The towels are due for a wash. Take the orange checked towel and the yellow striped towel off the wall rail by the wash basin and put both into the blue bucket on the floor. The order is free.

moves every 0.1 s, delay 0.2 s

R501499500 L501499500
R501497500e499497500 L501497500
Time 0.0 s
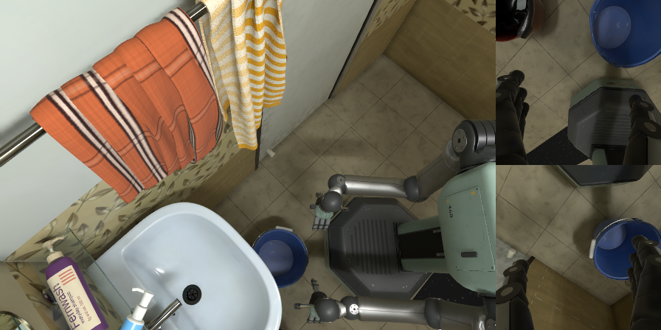C574 R579841304500600501499501400126t500425645i523574647m500574647r477574647e658782316 L571844212500600500502500600126t500576645i523426647m500426647r477426647e661783211

R500490500e499491501 L501490500e499491500
R500482500e499483500 L500482500e499483500
R501475500e500478496 L500475500e499479500
R501499500e499497506 L501499500e499497500
Re499510503 Le499510500
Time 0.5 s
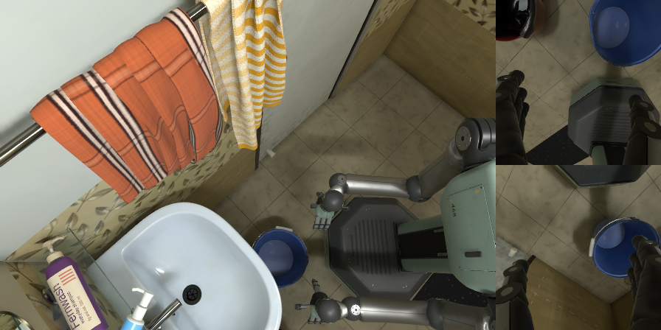C574 R579834304500600501499501400126t500425645i523574647m500574647r477574647e658776315 L570836212500600500502500600126t500576645i523426647m500426647r477426647e661777211

hold
hold
hold
hold
R500500501e502501504
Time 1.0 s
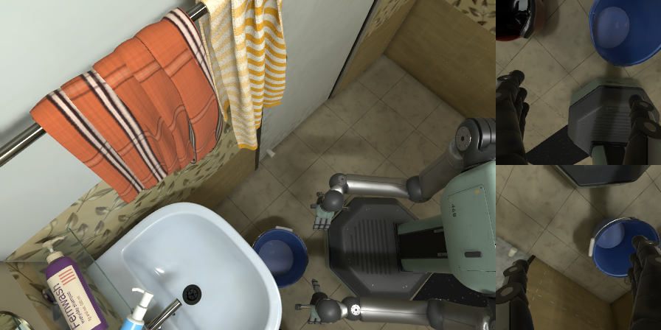C574 R579837304500600501498501400126t500425645i523574647m500574647r477574647e658778315 L571839212500600500502500600126t500576645i523426647m500426647r477426647e661780211

Re506502509
Re508502512
Re509501513
Re509501513
Re508501512
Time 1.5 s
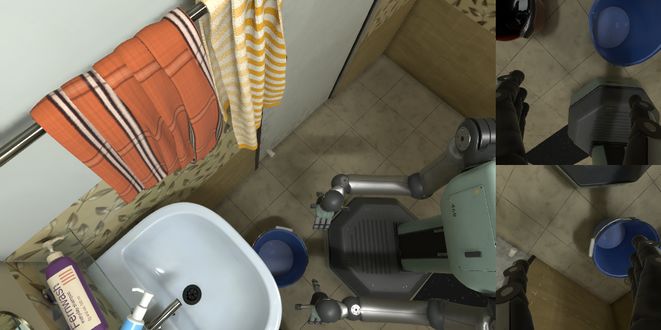C574 R579837304501600501498501400126t500425645i523574647m500574647r477574647e661779320 L571839212500600500502500600126t500576645i523426647m500426647r477426647e661780211

Re507501511
Re506501511
Re505500511
hold
R499482501500501501500t500503500i500497500m500497500r500497500e504500502 L500482501t500496500i500504500m500504500r500504500
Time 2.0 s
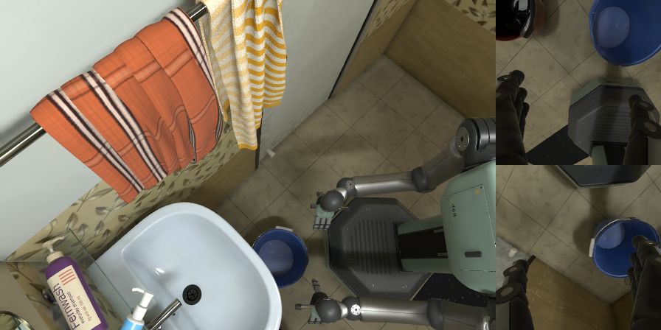C574 R579837304501600501499501400126t500425645i523574647m500574647r477574647e664779325 L571839212500600500502500600126t500576645i523426647m500426647r477426647e661780211

R497457501500503502500t500509504i500495502m500495502r500495502e503500490 L499454503500500501500t500490504i500505502m500505502r500505502
R493454501499506504500t500501500i500499500m500499500r500499500e499499489 L499448506501500503500t500499500i500501500m500501500r500501500
R488471502500509506500t500504501i500499500m500499500r500499500e495500500 L498463509501500505500t500496502i500502501m500502501r500502501
R482483503500513508500t500515503i500492502m500492502r500492502 L495471514501500507500t500485503i500508502m500508502r500508502
R477484503500517511500t500498498i500500499m500500499r500500499 L493467517501500509500t500501500i500499500m500499500r500499500
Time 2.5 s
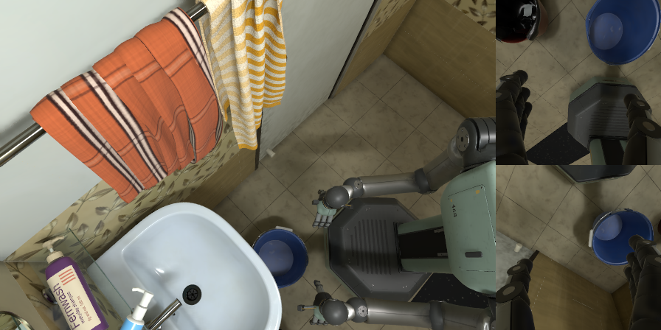C574 R576822304495600500490499400124t500429647i523571647m500571647r477571647e665779323 L570822214496600500502500600124t500571646i523429647m500429647r477429647e661779209

R472480503499521514500t500501500i500499500m500499500r500499500 L492460520501500510500t500493502i500503501m500503501r500503501
R468476504497525516500t500492497i500504498m500504498r500504498 L491455523502500512500t500508497i500495498m500495498r500495498
R465473504496526518500 L489450526503500514500t500497500i500502500m500502500r500502500
R465472504496526519500 L489448527503501514500t500488501i500506501m500506501r500506501
R468469505494526518500 L489448527504501514500t500483502i500509502m500509502r500509502e484500500
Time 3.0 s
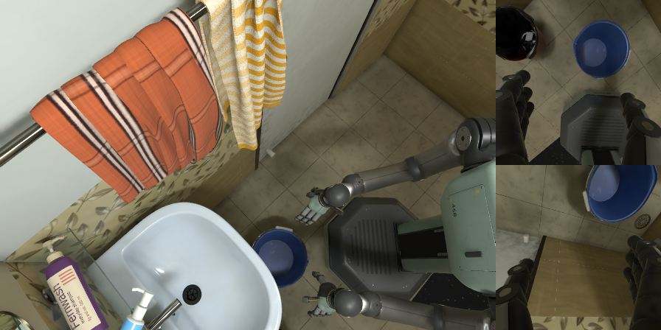C574 R559810306469595504452488413122t500430646i523570647m500570647r477570647e656779340 L564799226475597503502498600118t500567647i523431648m500431648r477431648e659779206

R471465505493525518500 L489449527505500514500t500509496i500496498m500496498r500496498e481500503
R475460504492523518500 L489448527505500514500t500515496e478499503
R479457505491521517500 L487448526505501514500e475497504
R484452506490520516500 L485448524506502514500i500497499m500497499r500497499e473496507
R487447507489519516500 L484448523506502515500e472496508
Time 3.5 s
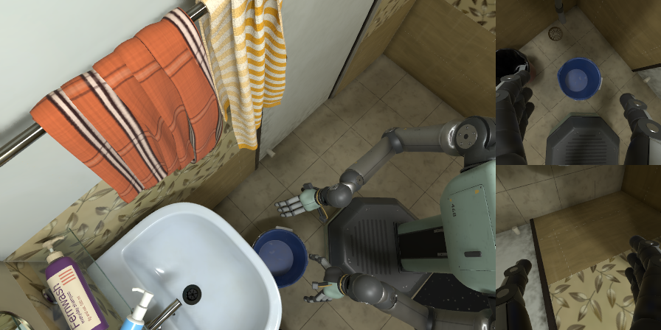C574 R543790309443581513428458445125t500428645i523570646m500570646r477570646e636769363 L556771240451586509504492600121t500569646i523431647m500431647r477431647e648779205

R490444507488518515500 L482450521506502515500e472495509
R491443506488517515500e475480513 L480450519506503516500
R492442506488516515500 L478450517505504517500
R492441507487515516500 L475450516504503518500
R492442507486514516500 L474451515504503518500
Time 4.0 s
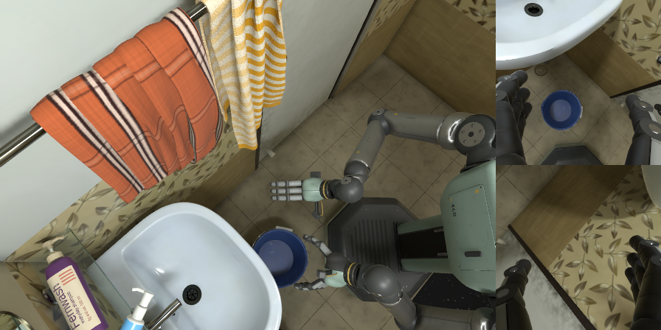C574 R536760312427566518432429482125t500428645i523570646m500570646r477570646e621757373 L545743252429567520513484598125t500572645i523430646m500430646r477430646e632775209

R492442507486514516500 L474451515504503518500
R492441507485513516500 L474450515504503518500
R492441507485512517500 L473450514504503518500
R493442507484511517500 L473451514504503518500
R493441507484510517500 L474450515504503518500
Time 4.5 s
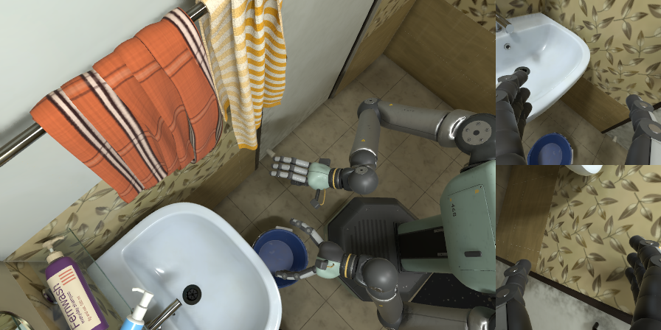C574 R531728316415548522456412519125t500428645i523570646m500570646r477570646e609745377 L529717260413540528524485596125t500572645i523430646m500430646r477430646e617769212

R494441506484510517500 L475450515504503517500
R495442506483510517500 L477450515504503516500e479485516
R497442507483510517500 L479449516503503515500e479482521
R499441508483509517500 L481448517503504513500e479480527
R501442508483509518500 L483448517503505511500e480477530
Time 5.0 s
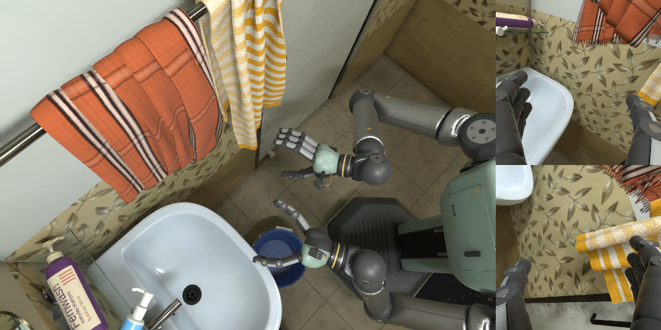C574 R528696321408527527491416553125t500428645i523570646m500570646r477570646e598731377 L515689269407510535533488593125t500572645i523430646m500430646r477430646e605760221

R502442508483510518500 L485446518502505511500e479472529
R503441508483509518500 L486444519501505510500e474466517
R505441507483508519500 L487444519501506509500e469462503
R505442507484508519500 L487446518501506508500e469460498
R505441507484507520500 L487445518501506508500e471457497
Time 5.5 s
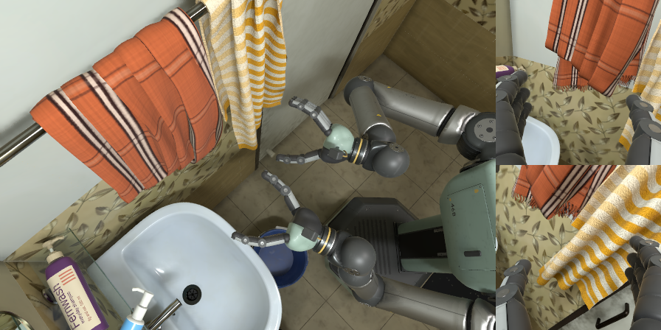C574 R529665326407507537526441576125t500428645i523570646m500570646r477570646e589712377 L505659280410492544544493589125t500572645i523430646m500430646r477430646e591744231

R504442507485505520500 L488445518502505508500e477458501
R505444508486504519500 L488446518502505508500e479458496
R505448508487503518500e502461504 L489451517502505508500e481458494
R504454506489503516500e505463506 L490457513501504507500
R504461505491502514500e505471504 L492464510501503505500
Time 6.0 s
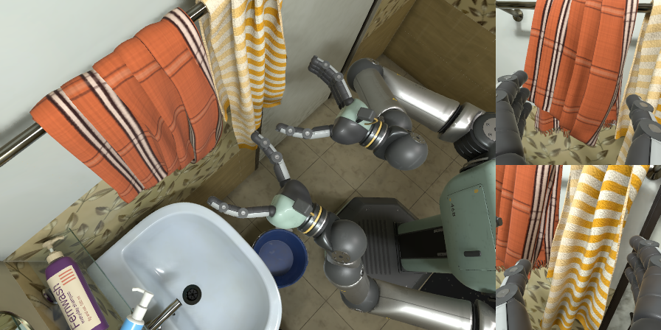C574 R530634331413487547549478585125t500428645i523570646m500570646r477570646e587690378 L498631290417479552554497584125t500572645i523430646m500430646r477430646e578720230

R503470503493501511500 L495472508501503504500
R502478502496500508500 L497480506501502503500
R502486500498500505500 L498487503501501502500
R502493500499500503500 L499492500
R502496499
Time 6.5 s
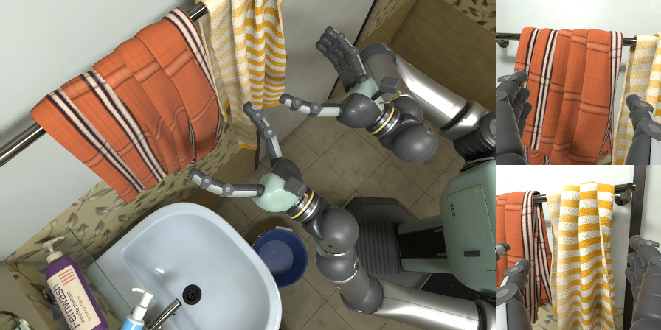C574 R531619333417478551553498585125t500428645i523570646m500570646r477570646e589679379 L494617295421473555558500582125t500572645i523430646m500430646r477430646e575708232

hold
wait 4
R502499497 L503499498
R503498497 L503498497
hold
hold
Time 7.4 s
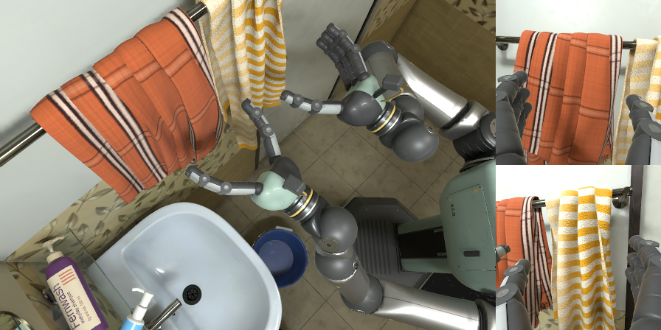C574 R532618333417477551553499585125t500428645i523570646m500570646r477570646e589678379 L494616295421473555558500582125t500572645i523430646m500430646r477430646e575708232

hold
R501500498
L502500499
Re501497502 Le501501498
Re502493504 Le502500497
R502500499e503490506 L501499498e502499497
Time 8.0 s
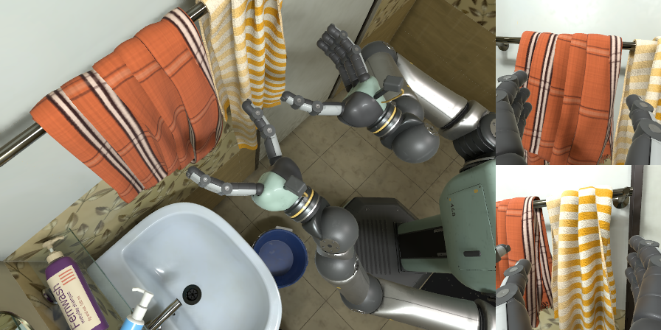C574 R532618333417477551553499585125t500428645i523570646m500570646r477570646e589678379 L494616295421473555558500582125t500572645i523430646m500430646r477430646e575708232

Re504489507 Le503499497
Re504487507 Le504499497
Re504486506 Le504498497
Re504486506 Le504498496
R501499499e504487505 Le504498497
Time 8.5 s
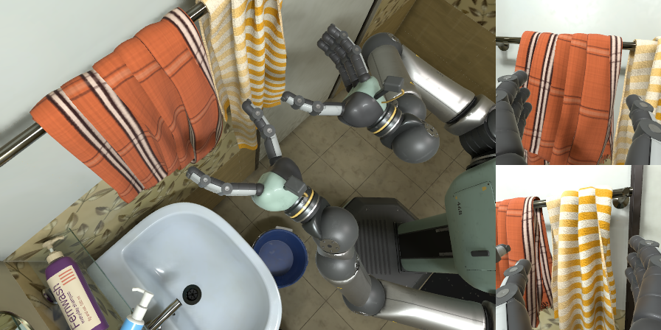C574 R532618333417477551553499585125t500428645i523570646m500570646r477570646e592671383 L494616295421473555557500582125t500572645i523430646m500430646r477430646e577707231

Re503488504 Le504497497
Re502492503 L501499499
R501498498 L501498498
hold
hold
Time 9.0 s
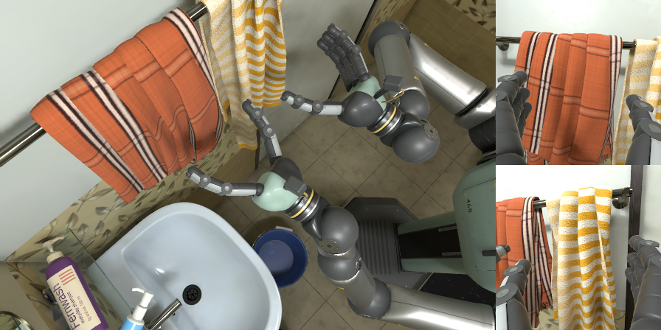C574 R532619333417477551553499585125t500428645i523570646m500570646r477570646e593666385 L494616295421473555558500582125t500572645i523430646m500430646r477430646e579705230

L502498499
hold
R502499499
hold
R499498500 L499498500
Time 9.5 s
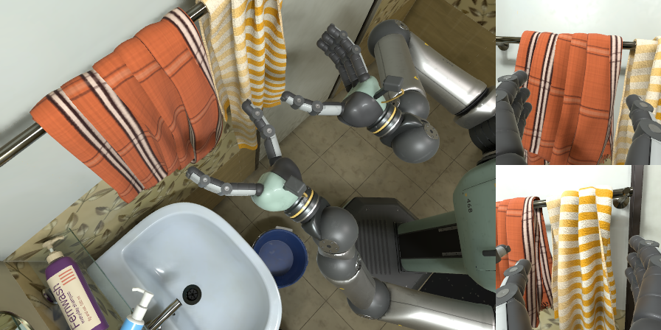C574 R532618333417477551553499585125t500428645i523570646m500570646r477570646e593666385 L494616295421473555558500582125t500572645i523430646m500430646r477430646e578705230

R495497502 L495497502
R489495506499501500500 L489495506500501500500
R484494510499502499500 L484494510
R479493513499502499500 L479492513500502500500
R476492514499503499500 L476492515
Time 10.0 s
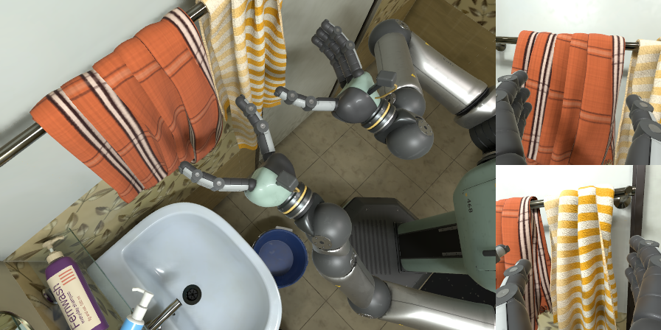C574 R527617336418478553554499584125t500428645i523570646m500570646r477570646e593666385 L489614298422473556558500581125t500572645i523430646m500430646r477430646e577701231

R474491515 L474491516500502500500
R474491515500502500500t500501500i500498500m500498500r500498500 L475491515500502500500t500498500i500502500m500502500r500502500
R474491516499503500500t500505500i500495500m500495500r500495500 L475490516500502500500t500494500i500505500m500505500r500505500
R475491515499503499500t500508500i500492500m500492500r500492500e500488498 L475490516t500491500i500508500m500508500r500508500
R477492513500502499500t500510500i500490500m500490500r500490500e500488497 L477491514500501500500t500489500i500510500m500510500r500510500
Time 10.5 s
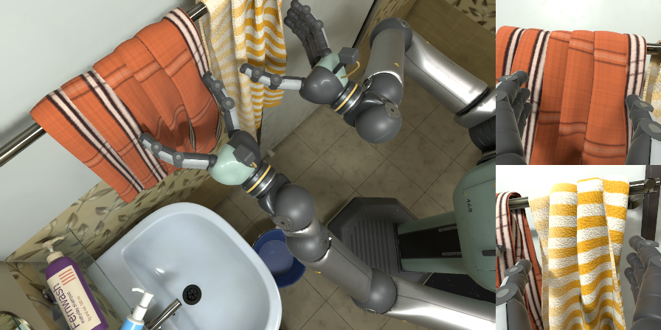C574 R512613345421480558559500581121t500430645i523568647m500568647r477568647e593663384 L474610307424473559562500579120t500570645i523432647m500432647r477432647e575685236

R481492512500502500500t500509500i500489500m500489500r500489500e499492497 L481493511500501500500t500491500i500510500m500510500r500510500
R487495508t500507499i500489500m500489500r500489500e498497496 L487495507500501500500t500493500i500511500m500511500r500511500
R493496504500501500500t500506499i500489500m500489500r500489500e498498497 L493496504t500494500i500511500m500511500r500511500
R497498501t500506499i500489500m500489500r500489500e499499498 L498497501t500494500i500511500m500511500r500511500
Rt500507500i500489500m500489500r500489500e499500499 Lt500493500i500511500m500511500r500511500
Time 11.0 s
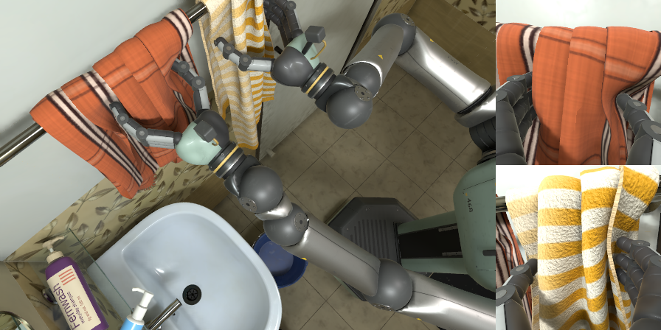C574 R502610351423481561562500579092t500442645i523552647m500552647r477552647e593659383 L464607313425473561563500578092t500558645i523448647m500448647r477448647e576668239

Rt500508500i500489500m500490500r500489500 Lt500492500i500511500m500511500r500511500
Rt500509500i500495500m500495500r500495500 Lt500491500i500505500m500505500r500505500
Rt500510500i500494500m500494500r500494500 Lt500490500i500506500m500505500r500505500
Rt500510500i500493500m500493500r500493500 Lt500490500i500507500m500507500r500507500
Rt500510500i500490500m500490500r500490500 Lt500490500i500510500m500510500r500510500
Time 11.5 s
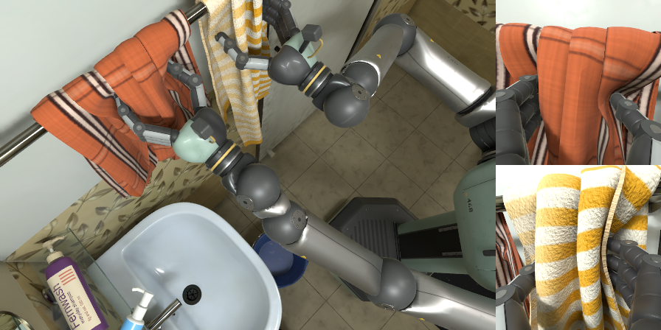C574 R502610351423481561562500579070t500452645i523540647m500540647r477540647e593659383 L464607313425473561563500578071t500548645i523460647m500460647r477460647e576667240

Rt500510500i500488500m500489500r500489500 Lt500490500i500512500m500511500r500511500
Rt500511500i500488500m500488500r500488500 Lt500489500i500512500m500512500r500512500
Rt500512500i500488500m500488500r500488500 Lt500488500i500512500m500512500r500512500
Rt500512500i500493500m500495500r500495500 Lt500488500i500511500m500505500r500507500
Rt500512500i500494500m500495500r500495500 Lt500487500i500506500m500505500r500505500
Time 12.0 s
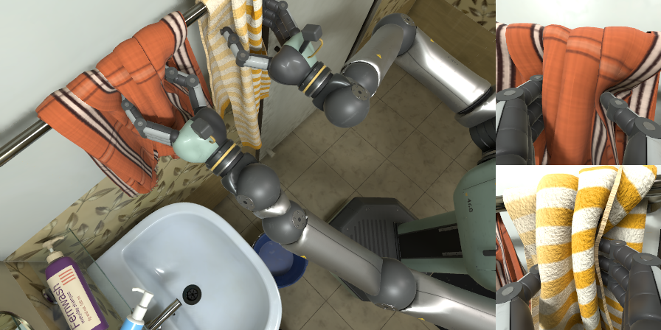C574 R502610351423481561562500579040t500467645i523525647m500524647r477524647e593659383 L464607313425473561563500578042t500535646i523474647m500476647r477476647e576667240

Rt500505499i500496499m500497499r500497499 Lt500493500i500501500m500501500r500501500
Rt500517494i500488497m500488497r500488497 Lt500487496i500508498m500509498r500508498
Rt500528487i500482494m500482494r500482494 Lt500476490i500516495m500517495r500516495
Rt500530485i500481493m500481494r500481494 Lt500468483i500521492m500521492r500521492
Rt500524487i500484494m500484494r500485494 Li500518493m500518493r500517494
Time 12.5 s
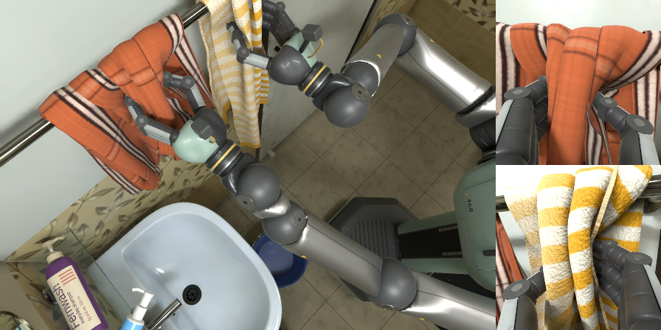C574 R502610351423481561562500579012t500484642i523514645m500514645r477512644e593659383 L464607313425473561563500578016t500518643i523485646m500485646r477486645e576667240

Rt500522488m500483494 Lt500480489i500514495m500514495r500513496
Rt500522488r500488496
Ri500488495 Li500514495
Rt500523488m500483494 Lt500479488i500515494m500514494r500512495
Ri500488495 Lt500478488
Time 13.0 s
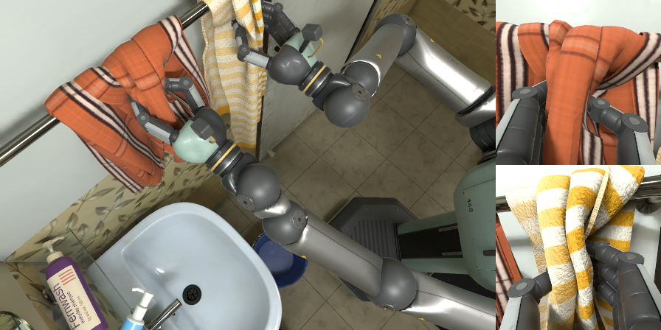C574 R502610351423481561562500579008t500487641i523509644m500513645r477507644e593659383 L464607313425473561563500578003t500512641i523490645m500491645r477493644e576667240

Rm500483494r500489495 Lm500514494r500512495
Rt500524487i500487495m500482494r500488495
Rm500482493 Lr500513495
Lt500477488
Rt500525486i500487494m500481493r500488494 Lm500515494
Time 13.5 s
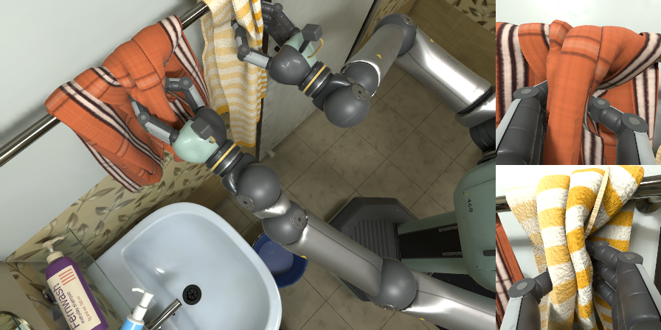C574 R502610351423481561562500579008t500487642i523508645m500512646r477506644e593659383 L464607313425473561563500578003t500512641i523491645m500491645r477493644e576667240

Li500515494r500513494
R502500497500499500500 L503501498
R504501496501497500500i500487494 L506503496t500476487
R507504495501494500500r500488494 L510506494500499500500i500516493m500516493
R511508493501491501500 L515509491500498501500r500514494e497531492
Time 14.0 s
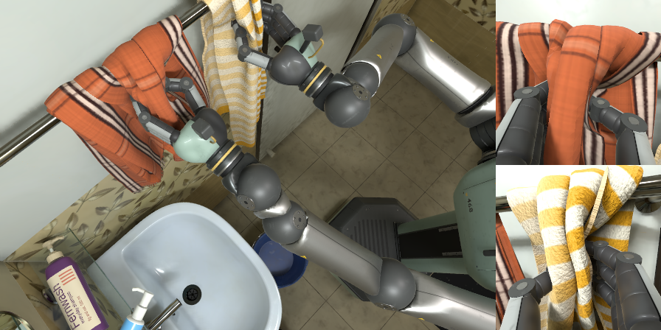C574 R502610350422481559560500580008t500486642i523508645m500512646r477506644e593660384 L465608313425473561563500578003t500512642i523491645m500491645r477493645e576669239

R516512490502487501500e511524517 L520513488501496501500t500476486e495540486
R520517487503484502500i500486493e515533521 L525518484501495501500e500545484
R522522485503482502500t500526485r500488494e516545518 L528520483500496501500t500475486e503545487
R522527484503482501500i500483492r500488495e513555511 L527521484500496501500e504542489
R522527482503482501500t500526485m500479490e512561504 L526519485501496501500e507537490
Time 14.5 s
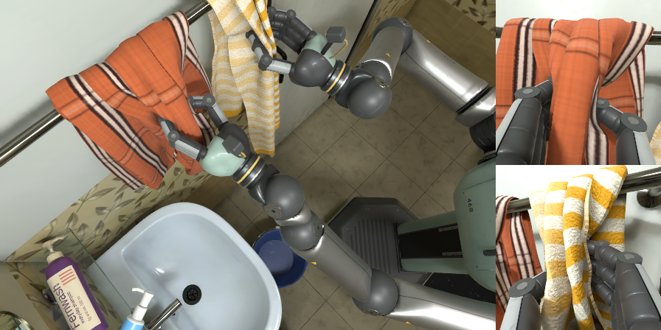C574 R510614347411476539540501592008t500487642i523510646m500513647r477504643e598675392 L475616307421473556558501582003t500512642i523491646m500491646r477494645e575691233

R522527482503484500500i500482492r500489495e511566495 L524520486501496500500e508533491
R523529484503484500500m500478490r500488494e510572483 L523521486500496500500r500514493
R522532486502485500500t500524486i500480491m500477490r500487494e510575472 L523522487500496500500
R523526497501485501500i500485493e514565471 L525527487499495499500
R522534502501483500500e529551487 L530535488499495498500
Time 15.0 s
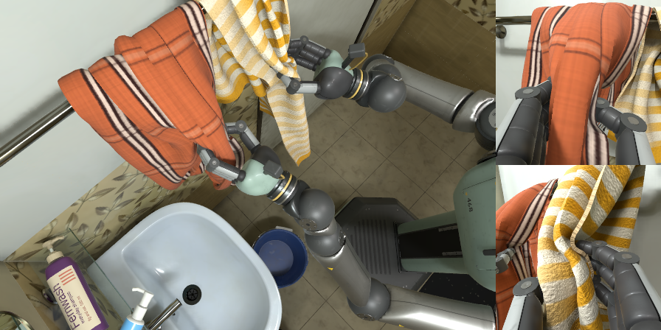C574 R520627340404473510510498599003t500492641i523506645m500512647r477498642e603711384 L488629300417473549551501586003t500512642i523491646m500491646r477493645e580710227

R521544505501482499500e547539508 L531544489499495497500e522539490
R520549506501482497500t500523486e559534514 L531548490499495496500e525540491
R519550508501483497500i500486493r500494497e561531509 L530548491498495496500m500517492e524535489
R517552508501483497500e561530501 L528550490498495495500e524531486
R516553507501483497500m500477490 L527550490499495495500i500517492e524528486
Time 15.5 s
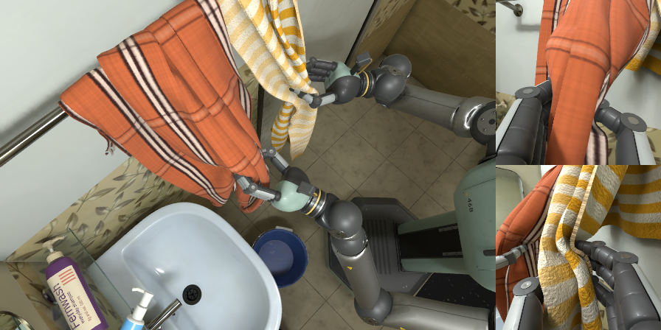C574 R531651343405476478479497598003t500492641i523505645m500512647r477497642e628734385 L504652295412479542543500590003t500512642i523491646m500491646r477493645e592730221

R516553508501483497500 L528551490499495495500e525526487
R516548508502485498500 L527547491499495496500e524523491
R514546508502486498500 L526544492499495496500e524520494
R512538506501487498500r500494497 L521537493499496496500e521516498
R509530504501490498500i500487494 L517529494499496497500e517513500
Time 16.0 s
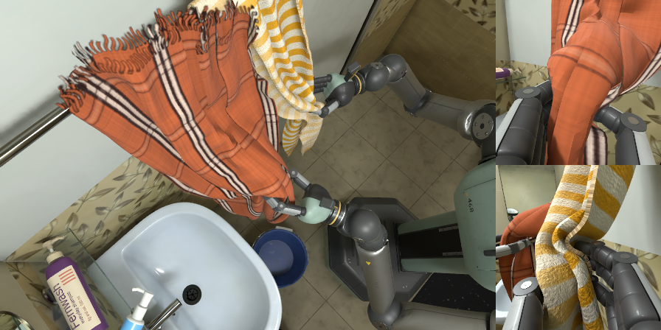C574 R538679347415481452452495587003t500491641i523504644m500512647r477497642e655744383 L519679291407488535535499594003t500512642i523491646m500491646r477493645e605744215

R506520502501493499500 L512520495499497498500
R505512501501495499500 L508511496500498499500
R504504500 L504503496
R502502499i500487494
L501500499
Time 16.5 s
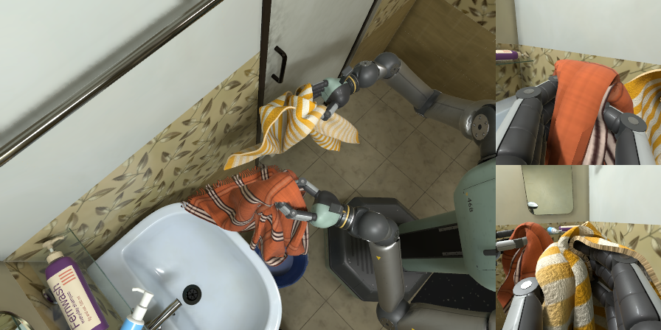C574 R542689349420483442442496581003t500491642i523504644m500512647r477496642e661744383 L524689289405492531532499595003t500512642i523492646m500491646r477493645e612748215

hold
hold
hold
hold
R501497498
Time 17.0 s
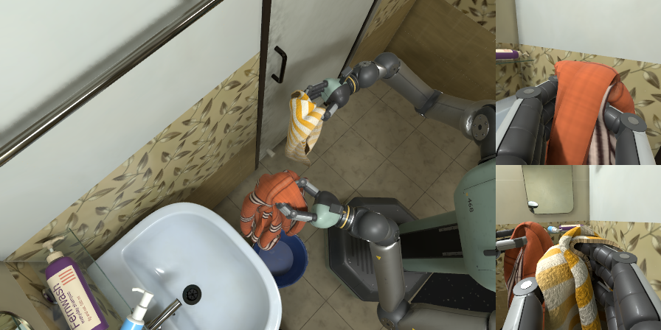C574 R541690349420483442442496581003t500491642i523503644m500512647r477496642e661744383 L524690289405492531531499595003t500512642i523492646m500491646r477493645e612749215

hold
hold
hold
hold
hold
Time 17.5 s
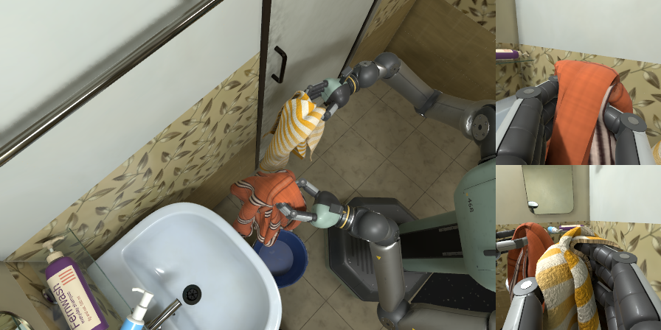C574 R541689349420483442442496581003t500491642i523503644m500512647r477496642e661744383 L524690289405492531531499595003t500512642i523492646m500491646r477493645e612749215

hold
hold
hold
hold
hold
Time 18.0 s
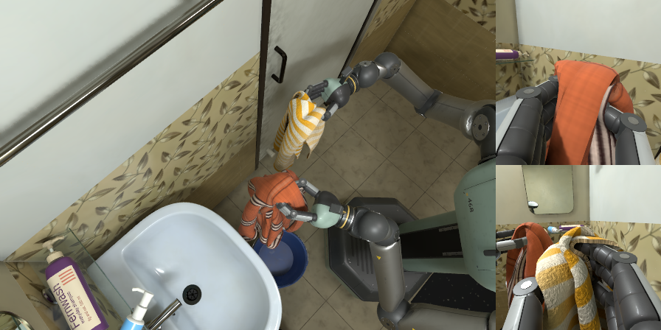C574 R541689349420483442442496581003t500491642i523503644m500512647r477496642e661744383 L524690289405492531531499595003t500512642i523492646m500491646r477493645e612749215

hold
hold
R501499499
R501502499 L501502499
R502507499e498507500 L501507499e499507500
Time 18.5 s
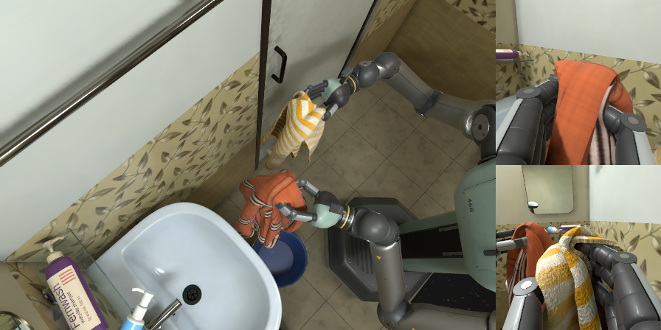C574 R541689349420483442442496581003t500491642i523503644m500512647r477496642e661744383 L524690289405492531531499595003t500512642i523492646m500491646r477493645e612749215

R502512499e498514501 L502512499e498514501
R501516499e497519502 L501516499e498519502
R501520499e498520501 L501520499e500521501
R501525498e500522499 L501525499e502523498
R501525498e501522499 L502525498e502522498
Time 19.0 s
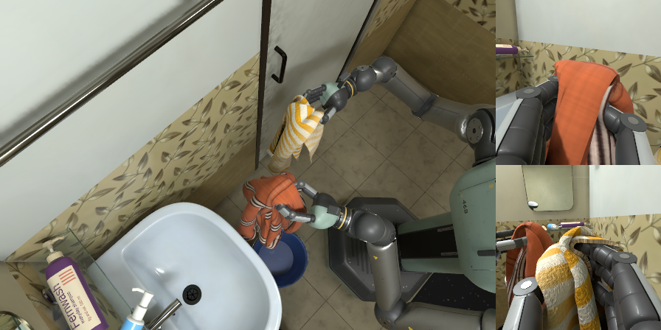C574 R541698349420483442442496581003t500491642i523503644m500512647r477496642e661752383 L524698289405492531531499595003t500512642i523492646m500491646r477493645e612756215

R501521499e499520500 L502521498e500521499
R502519499e498520501 L501519499e499520501
R502518499e498520501 L501519499e499520501
R501519499e499520501 L501520499e500521501
R501520499e499520501 L502520499e500521500
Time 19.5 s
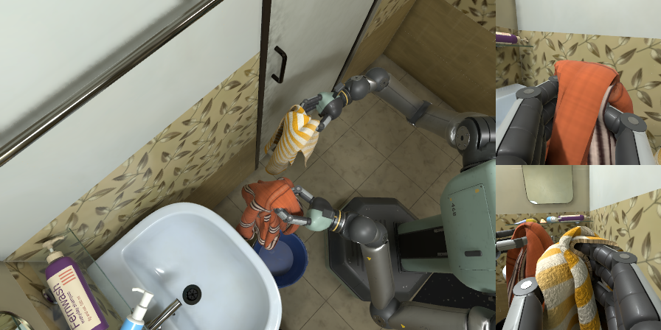C574 R541711349420483442442496581003t500491642i523503644m500512647r477496642e661764382 L524711289405492531531499595003t500512642i523492646m500491646r477493645e613768214

R501519498e498520501 L501519499e499520501
R501519499e498520501 L501519499e499520501
R501520499e499520501 L501520499e499520501
R501519499e499520501 L502519499e499520501
R502519499e498520501 L501518499e499520501
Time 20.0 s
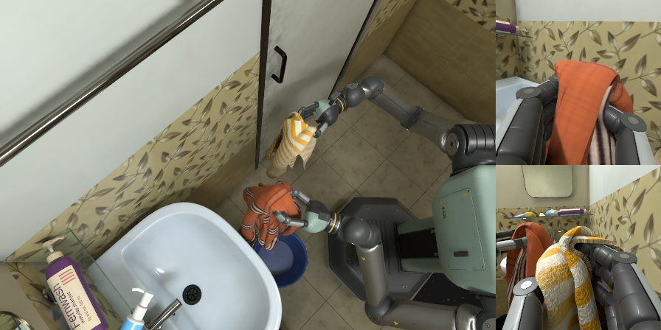C574 R541722349420483442442496581003t500491642i523503644m500512647r477496642e661775382 L524722289405492531531499595003t500512642i523492646m500491646r477493645e613780214

R502519499e498520501 L501518499e499520501
R501519499e498520501 L501519499e499520501
R501520498e498520501 L501520499e500521500
R501520499e499520501 L501520499e500521500
R501519499e498520501 L501519499e499520500
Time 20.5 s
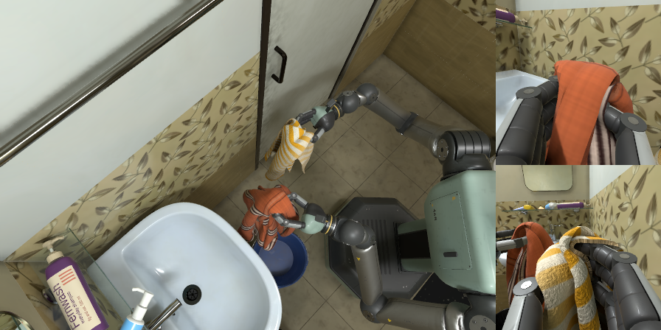C574 R541734349420483442442496581003t500491642i523503644m500512647r477496642e661787382 L524734289405492531531499595003t500512642i523492646m500491646r477493645e612791214

R501519499e498520501 L502520499e499521500
R501519499e498520501 L501519499e500521501
R501517499e498519502 L501517499e499520502
R501513499e496518504 L501513499e496518503
R501507499e496512503 L501508499e497512502
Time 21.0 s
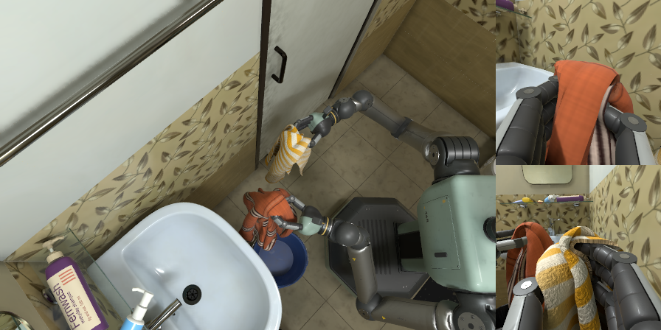C574 R541745349420483442442496581003t500491642i523503644m500512647r477496642e661798382 L524745289405492531531499595003t500512642i523492646m500491646r477493645e612803214

R501503499 Le499505501
hold
hold
hold
L501500499
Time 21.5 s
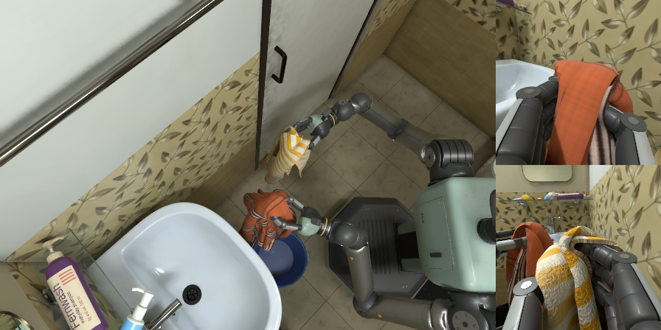C574 R541747349420483442442495581003t500491642i523503644m500512647r477496642e660802383 L524747289405492531531499595003t500512642i523492646m500491646r477493645e612806215

hold
hold
hold
hold
hold
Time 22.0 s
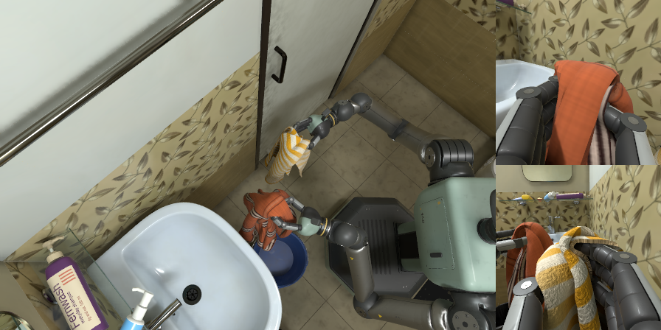C574 R541747349420483442442496581003t500491642i523503644m500512647r477496642e660802383 L524747289405492531531499595003t500512642i523492646m500491646r477493645e612806215

hold
hold
hold
hold
hold
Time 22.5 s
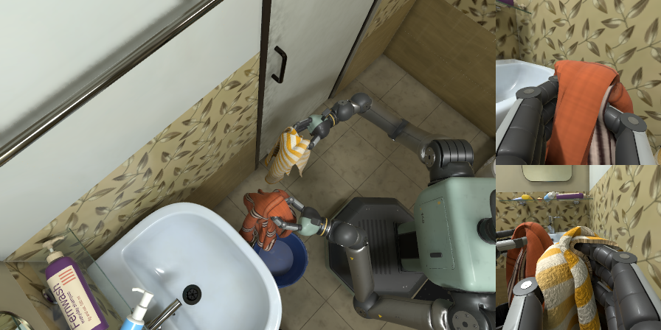C574 R541747349420483442442496581003t500491642i523503644m500512647r477496642e661802383 L524747289405492531531499595003t500512642i523492646m500491646r477493645e612806215

hold
hold
hold
hold
hold
